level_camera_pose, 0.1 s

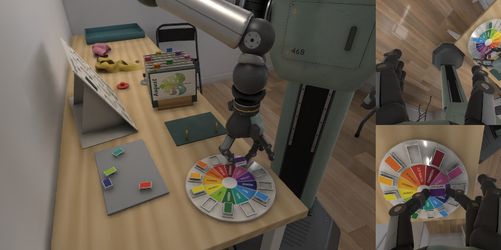R 125 452 507, -1 100 0, 95 1 30, 27, tips 0 -24 145, 23 78 145, 0 20 146, -23 82 144. L 342 196 304, 0 100 0, -83 0 56, 126, tips 0 76 145, 23 -74 147, 0 -74 147, -23 -74 147. Base. Camera 515, -2 56 83, 100 3 0
R531613377499600500595501530027t500500500i500500500m500500500r500500500 L585549326500600500417500556126t500500500i500500500m500500500r500500500 B500500500

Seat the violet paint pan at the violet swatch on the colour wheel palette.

R541615376500600499594500533012t500507498m500490497 L586549326500600500417500556126
